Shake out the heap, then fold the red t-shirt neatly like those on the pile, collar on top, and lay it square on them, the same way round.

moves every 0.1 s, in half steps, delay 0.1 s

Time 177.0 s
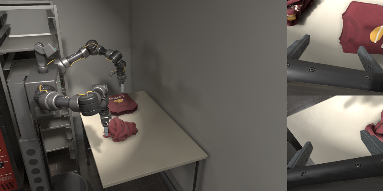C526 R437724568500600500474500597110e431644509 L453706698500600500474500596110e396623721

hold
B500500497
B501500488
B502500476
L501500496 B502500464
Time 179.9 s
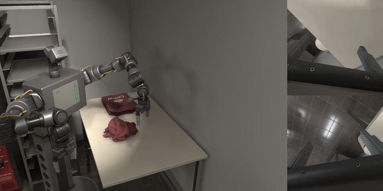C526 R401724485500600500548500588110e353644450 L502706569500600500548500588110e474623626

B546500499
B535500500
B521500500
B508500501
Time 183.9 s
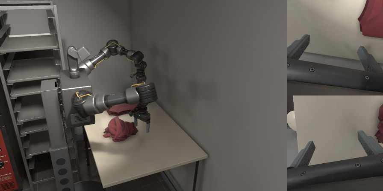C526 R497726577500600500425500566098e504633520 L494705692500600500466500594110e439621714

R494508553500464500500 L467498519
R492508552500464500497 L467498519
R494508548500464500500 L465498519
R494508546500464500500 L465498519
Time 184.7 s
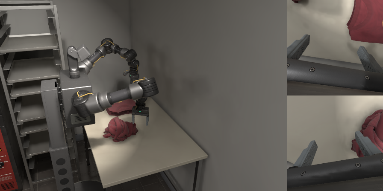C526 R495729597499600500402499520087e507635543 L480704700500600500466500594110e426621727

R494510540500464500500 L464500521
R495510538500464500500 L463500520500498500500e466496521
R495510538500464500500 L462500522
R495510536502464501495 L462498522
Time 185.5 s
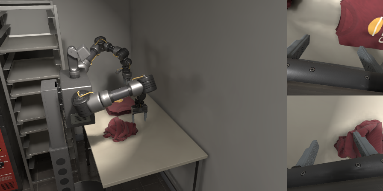C526 R493734614500600500406499466079e505637560 L464704709500600500465500594110e411619736

R496518534501462498500 L453500530
R494518532501464498500 L453500530
R495518530500464500500 L454500528
R496520528500464500497e490508533 L452500527
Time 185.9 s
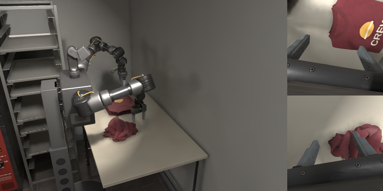C526 R492738622500600499421500438076e503639568 L453704716501600500465500594110e400620741

R496522526502464501500e489504530 L451498529
R496522526502464501500e489506530 L449498530
R497520524500464500500e492512525 L449500530
R495522522500464500497e492516525 L448500532
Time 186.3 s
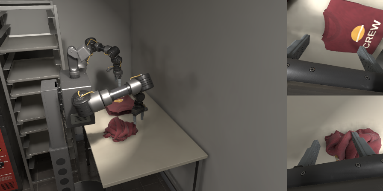C526 R491743627500600500441500419073e501641575 L442704723501600500465500594110e388623746

R496526520500464500500e490512524 L451500531e444514512
R497524518500464500500 L451500529e446504505
R498518512501472498500 L462500522e460502502
R500510506502484499500 L475498513
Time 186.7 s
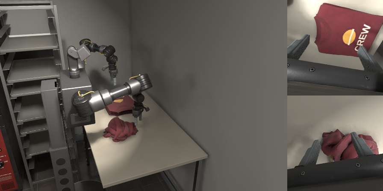C526 R490748632500600499465499406070e499644581 L432704730501600500465500594110e376626749

R499504502 L489498507
R500502500500498500500
hold
L501500498
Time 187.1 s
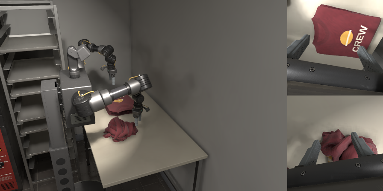C526 R490749632500600500470500405070e498645582 L430704731500600500465500594110e372627749

hold
R494508505
R489520509500502500500
R483532514 L500500500
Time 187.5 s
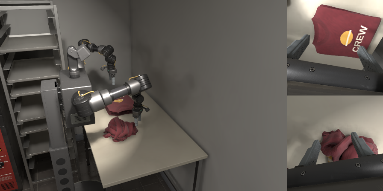C526 R489750633500600500470500405070e498645582 L430704731500600500465500594110e372627749

R483540516500504500500
R483544516
R484548512500504500500
R489550507
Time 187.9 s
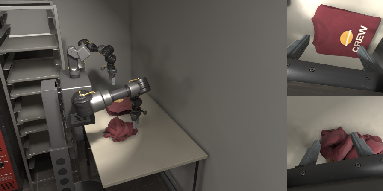C526 R486758636500600500468500405070e497652587 L430704731500600500465500594110e372627749

R494550505
R497550503
R498548501
R498536499e500540500
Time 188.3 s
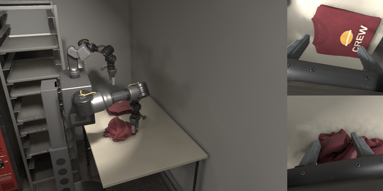C526 R485770637500600499466499406070e496662590 L430704731500600500465500594110e372627749

R500522500e502530492
R501510498e503520497
Re501504498
R500500500500500500497
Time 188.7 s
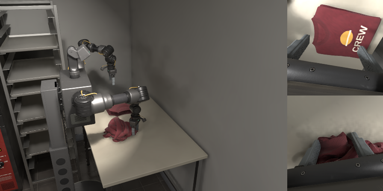C526 R484774637500600500466500406070e496668590 L430704731500600500465500594110e372627749

R500500500500500500509
R498502499500500500490
hold
hold
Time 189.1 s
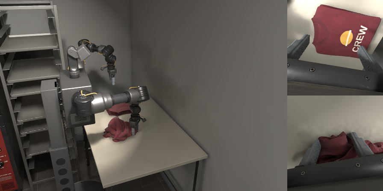C526 R484774637500600500466500406070e496668590 L430704731500600500465500594110e372627749

R500500500500500500507
hold
hold
hold
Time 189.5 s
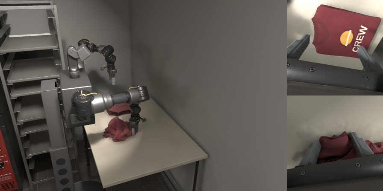C526 R484774637500600500466500406070e496668590 L430704731500600500465500594110e372627749

R501500498
R501500498500500500490
R500500500500500500490
R500500500500500500490
hold
R500500500500500500497
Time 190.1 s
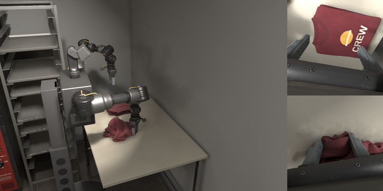C526 R484774637500600500466500406060e496668590 L430704731500600500465500594110e372627749

hold
hold
hold
R501500498500500500490
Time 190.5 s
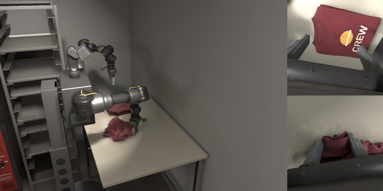C526 R485774637500600500466500406057e496668590 L430704731500600500465500594110e372627749

hold
R500500500500500500497
hold
R500500500500500500490
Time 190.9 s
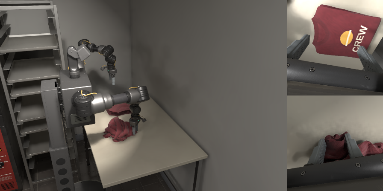C526 R485774637500600500466500406044e496668590 L430704731500600500465500594110e372627749

hold
hold
hold
R500500500500500500490
hold
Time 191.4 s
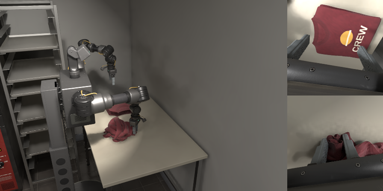C526 R485774637500600500466500406034e496668590 L430704731500600500465500594110e372627749

R498500499500500500497
hold
hold
R501502498500500500490
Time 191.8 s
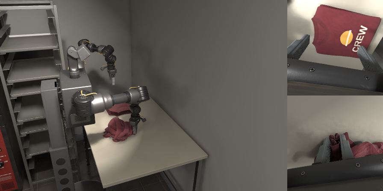C526 R484774637500600500466500406022e496668590 L430704731500600500465500594110e372627749

hold
hold
hold
R500500500500500500493
R500500500500500500493
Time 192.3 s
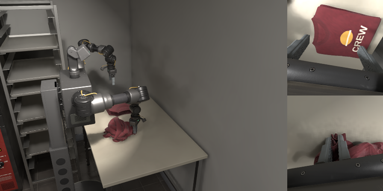C526 R484774637500600500466500406014e496668589 L430704731500600500465500594110e372627749

R500502500500500500495
R500502500500500500495
R500502500500500500495
hold
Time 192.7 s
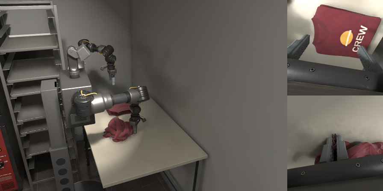C526 R484774637500600500466500406009e496668589 L430704731500600500465500594110e372627749

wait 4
R500480500500496500500
R499458498502492501500
R497434497504486499500
R497418497506484500500
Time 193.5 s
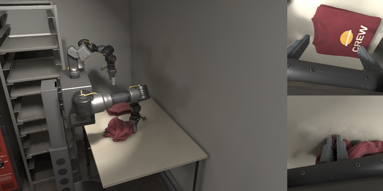C526 R484770637500600501469501405009e497664588 L430704731500600500465500594110e372627749

R497410497506482500500
R497410495506480500500e506426475
R495412496506480502500e501426475
R495412496506480500500
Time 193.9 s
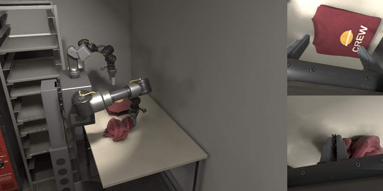C526 R484751637500600506482506402009e499650583 L430704731500600500465500594110e372627749

R497412497511478497500
R499412498516476495500
R499412498517474493500
R499414496517474493500
